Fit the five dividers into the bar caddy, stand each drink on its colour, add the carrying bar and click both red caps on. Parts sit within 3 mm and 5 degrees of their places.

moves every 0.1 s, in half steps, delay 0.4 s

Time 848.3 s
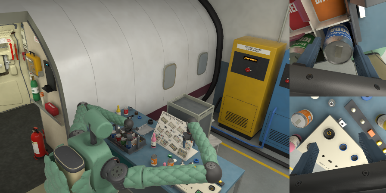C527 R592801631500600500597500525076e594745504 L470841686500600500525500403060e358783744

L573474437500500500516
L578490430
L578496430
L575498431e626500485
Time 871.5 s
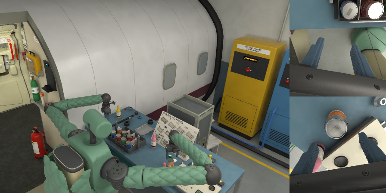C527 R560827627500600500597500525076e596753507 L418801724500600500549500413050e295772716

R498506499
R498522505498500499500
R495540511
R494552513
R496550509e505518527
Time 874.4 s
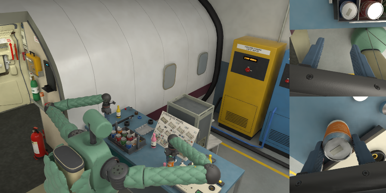C527 R559838630500600499597500525051e598756513 L418801724500600500549500413050e295773716

R474398523e493458534
R462408531e491454549
R451420539e490454561
R439436551e488458580
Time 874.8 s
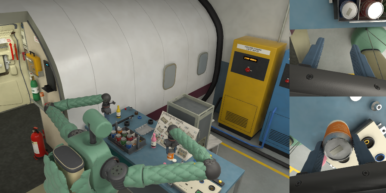C527 R557815632500600499597500526051e596746513 L418801724500600500549500413050e295772716

R431454561e486464593
R424476564502500501500e486474599
R421488567e483482604
R421494567e478484606
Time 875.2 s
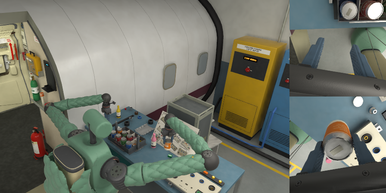C527 R549796639500600499597500525051e593736521 L418801724500600500549500413050e295773716

R421496567e472486608
R421496567e468486609
R419498566e464488607
R419498566e460492607
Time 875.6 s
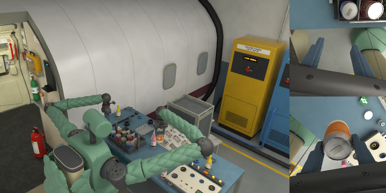C527 R533789654500600499597500525051e590728541 L418801724500600500549500413050e295772716

R422496565e457496604
R424494566e453498602
R424496566e451500598
R422502565e446504599
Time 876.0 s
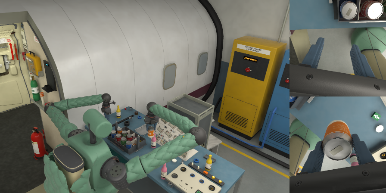C527 R515789669500600499597500525051e583724563 L418801724500600500549500413050e295772716

R426512561e447510592
R440542550e458526582
R460574535e472540566
R479590517
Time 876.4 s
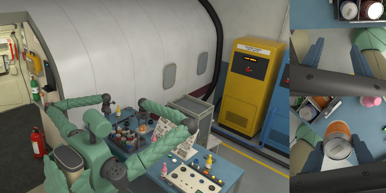C527 R497789685500600499597500525051e573721584 L418801724500600500549500413050e295772716

R490588507
R496572500
R497548497
R497524497e492516518
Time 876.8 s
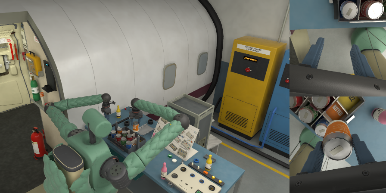C527 R484799697500600499597500525051e564725600 L418801724500600500549500413050e296772717

Re492506512
hold
hold
R502496496
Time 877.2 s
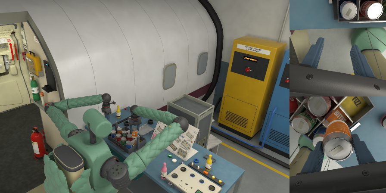C527 R483816698500600500597500525051e564734604 L418801724500600500549500413050e296772717

hold
R502496496
hold
hold
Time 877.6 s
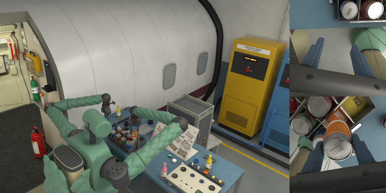C527 R482817698500600500597500526051e564734605 L418801724500600500549500413050e295772717

hold
R500514496
R500536496
R501554498
R501562498e496538523
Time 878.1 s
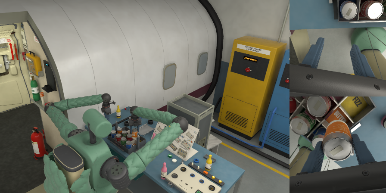C527 R483817698500600500597500525051e564734605 L418801724500600500549500413050e295772717

R499564497
R498564495
R500552496
R499536497
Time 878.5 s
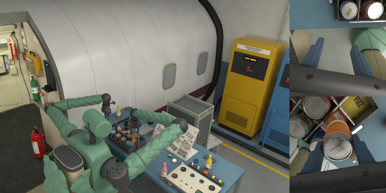C527 R483824698500600500597500526051e564738606 L418801724500600500549500413050e296772717

R499520497
R499508497501500498510
R499500497501500498509e491502511
hold
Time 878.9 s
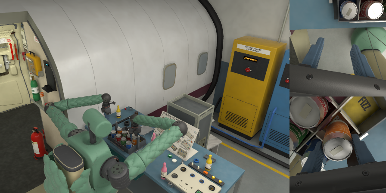C527 R483838698500600500597500526051e565745609 L418801724500600500549500413050e295772717

hold
hold
hold
hold
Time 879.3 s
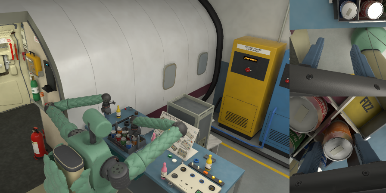C527 R483842698501600500597499526061e564747610 L418801724500600500549500413050e295772717

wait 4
R499496497
hold
hold
hold
R499474497
R500448496500502500500
